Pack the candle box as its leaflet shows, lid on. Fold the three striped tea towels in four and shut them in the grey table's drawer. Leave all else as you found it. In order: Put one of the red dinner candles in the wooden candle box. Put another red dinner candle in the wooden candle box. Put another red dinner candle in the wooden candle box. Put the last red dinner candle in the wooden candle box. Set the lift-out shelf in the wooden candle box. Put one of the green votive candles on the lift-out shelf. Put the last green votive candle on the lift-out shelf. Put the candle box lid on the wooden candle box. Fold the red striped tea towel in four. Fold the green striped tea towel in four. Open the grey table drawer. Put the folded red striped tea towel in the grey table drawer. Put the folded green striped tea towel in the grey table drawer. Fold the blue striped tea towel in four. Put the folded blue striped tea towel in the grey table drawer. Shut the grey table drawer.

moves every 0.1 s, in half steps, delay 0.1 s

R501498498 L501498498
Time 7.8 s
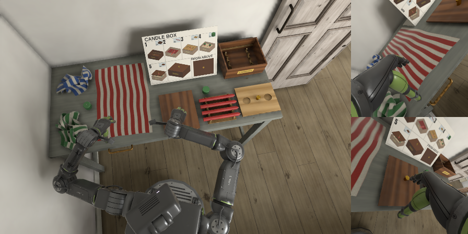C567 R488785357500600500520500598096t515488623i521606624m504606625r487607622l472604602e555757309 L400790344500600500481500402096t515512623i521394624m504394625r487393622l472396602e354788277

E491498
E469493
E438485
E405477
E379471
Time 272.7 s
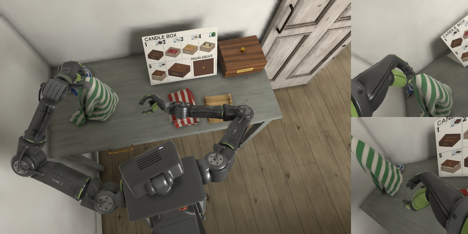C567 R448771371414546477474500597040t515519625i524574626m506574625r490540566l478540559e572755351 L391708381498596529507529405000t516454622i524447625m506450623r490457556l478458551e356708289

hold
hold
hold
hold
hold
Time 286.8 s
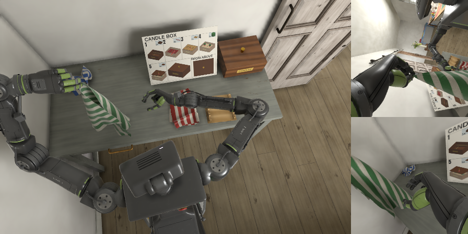C567 R454753367417536457454500589036t515521625i524572625m506572625r490540566l478540559e580733350 L406671350553563557415544530000t517453622i524447625m505452622r490457556l478458551e357710291

hold
hold
hold
hold
hold
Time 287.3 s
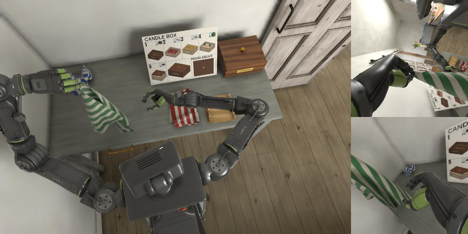C567 R454753367417536457454500589036t515521625i524572625m506572625r490540566l478540559e580733350 L406671350553563557415544530000t517453622i524447625m505452622r490457556l478458551e357710291

hold
hold
hold
hold
hold
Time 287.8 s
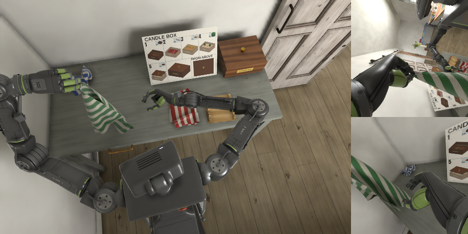C567 R454753367417536457454500589036t515521625i524572625m506572625r490540566l478540559e580733350 L406671350553563557415544530000t517453622i524447625m505452622r490457556l478458551e357710291

hold
hold
hold
hold
hold
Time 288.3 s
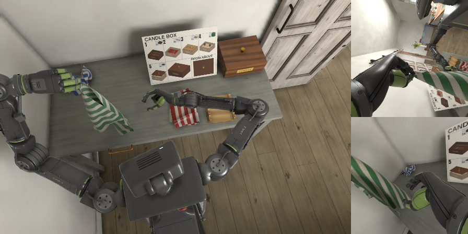C567 R454753367417536457454500589036t515521625i524572625m506572625r490540566l478540559e580733350 L406671350553563557415544530000t517453622i524447625m505452622r490457556l478458551e357710291

hold
hold
hold
hold
hold
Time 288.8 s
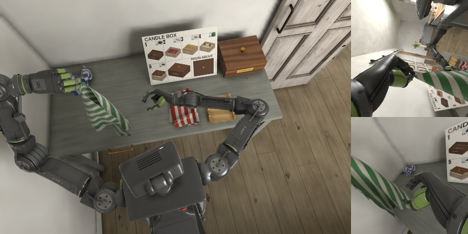C567 R454753367417536457454500589036t515521625i524572625m506572625r490540566l478540559e580733350 L406671350553563557415544530000t517453622i524447625m505452622r490457556l478458551e357710291

hold
hold
hold
hold
hold
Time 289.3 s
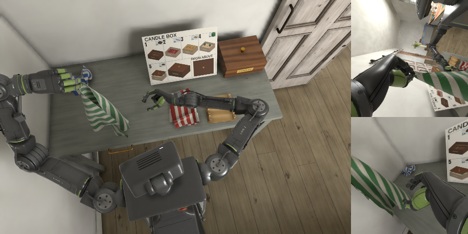C567 R454753367417536457454500589036t515521625i524572625m506572625r490540566l478540559e580733350 L406671350553563557415544530000t517453622i524447625m505452622r490457556l478458551e357710291

hold
hold
hold
hold
hold
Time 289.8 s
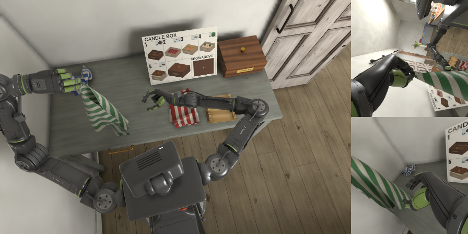C567 R454753367417536457454500589036t515521625i524572625m506572625r490540566l478540559e580733350 L406671350553563557415544530000t517453622i524447625m505452622r490457556l478458551e357710291

hold
hold
hold
hold
hold
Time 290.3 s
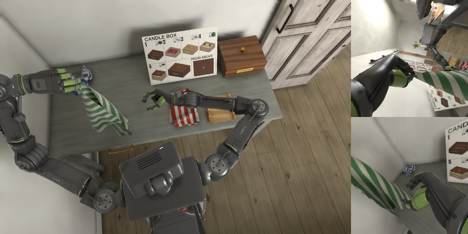C567 R454753367417536457454500589036t515521625i524572625m506572625r490540566l478540559e580733350 L406671350553563557415544530000t517453622i524447625m505452622r490457556l478458551e357710291

hold
hold
hold
hold
hold
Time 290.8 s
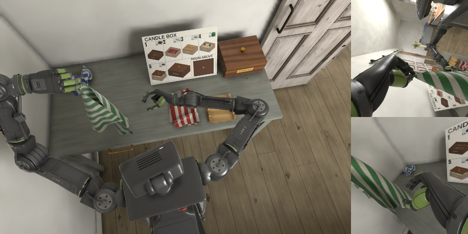C567 R454753367417536457454500589036t515521625i524572625m506572625r490540566l478540559e580733350 L406671350553563557415544530000t517453622i524447625m505452622r490457556l478458551e357710291

hold
hold
hold
hold
hold
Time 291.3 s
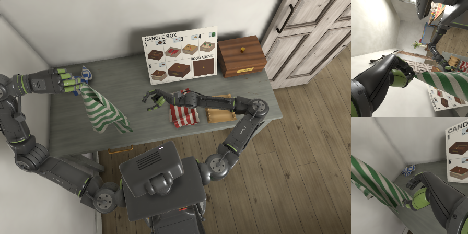C567 R454753367417536457454500589036t515521625i524572625m506572625r490540566l478540559e580733350 L406671350553563557415544530000t517453622i524447625m505452622r490457556l478458551e357710291

hold
hold
hold
hold
hold
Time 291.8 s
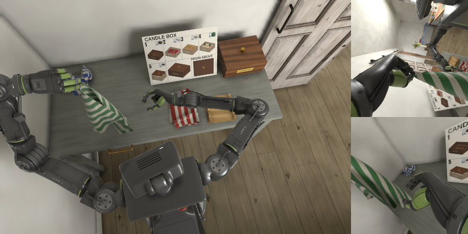C567 R454753367417536457454500589036t515521625i524572625m506572625r490540566l478540559e580733350 L406671350553563557415544530000t517453622i524447625m505452622r490457556l478458551e357710291

hold
hold
hold
hold
hold
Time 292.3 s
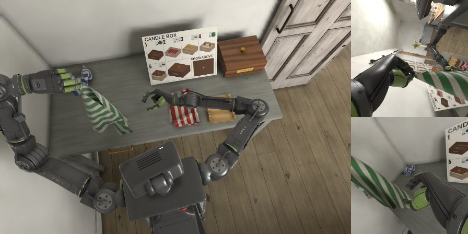C567 R454753367417536457454500589036t515521625i524572625m506572625r490540566l478540559e580733350 L406671350553563557415544530000t517453622i524447625m505452622r490457556l478458551e357710291

hold
hold
hold
hold
hold
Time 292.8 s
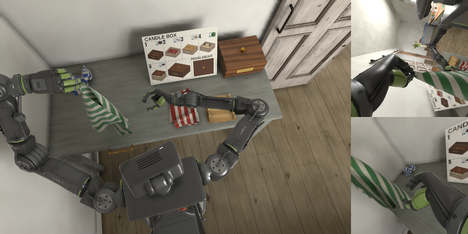C567 R454753367417536457454500589036t515521625i524572625m506572625r490540566l478540559e580733350 L406671350553563557415544530000t517453622i524447625m505452622r490457556l478458551e357710291

hold
hold
hold
hold
hold
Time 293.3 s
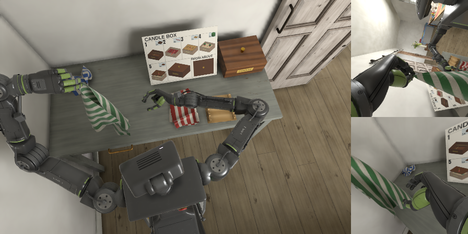C567 R454753367417536457454500589036t515521625i524572625m506572625r490540566l478540559e580733350 L406671350553563557415544530000t517453622i524447625m505452622r490457556l478458551e357710291

hold
hold
hold
hold
hold
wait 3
